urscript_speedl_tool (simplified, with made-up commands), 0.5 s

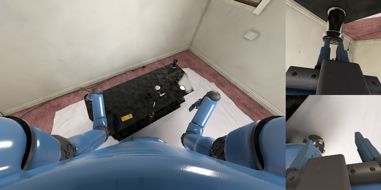R 450 748 312, 0 100 0, 100 0 0, 94. L -493 757 449, -66 71 25, -36 0 -93, 17. Base. Head 0 58. Camera 1318, 0 85 52, 100 0 0

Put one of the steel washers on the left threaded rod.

right: speedl(in_tool([0.000, 0.000, 0.000, 0.00, 0.00, 0.00]), a=5)
right: rq_move(0)
left: speedl(in_tool([-0.042, 0.000, 0.055, 0.00, 0.00, 0.00]), a=5)
left: rq_move(223)
set_base([0.000, 0.000, 0.000])
set_head([0.00, 0.00])
